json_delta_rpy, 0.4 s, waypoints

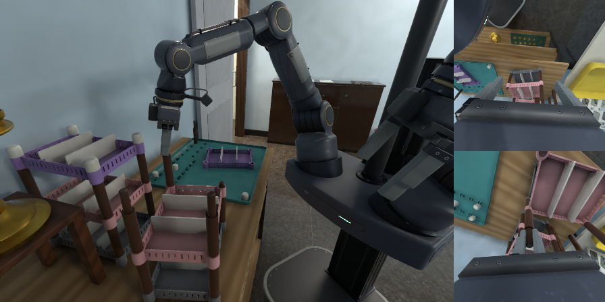R 584 -219 1035, 20 -5 -98, 24 97 0, 13. L 336 157 1104, 29 -29 -91, 71 70 0, 110. Base. Camera 683 299 1273, -43 -79 -43, -88 48 0

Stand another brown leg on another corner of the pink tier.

{"right": {"position": {"x": 0.2, "y": 0.4, "z": 0.3}, "rotation": {"roll": 0.0, "pitch": 0.1, "yaw": -0.1}, "grip": 0.25}, "left": {"position": {"x": 0.4, "y": -0.1, "z": -0.1}}}
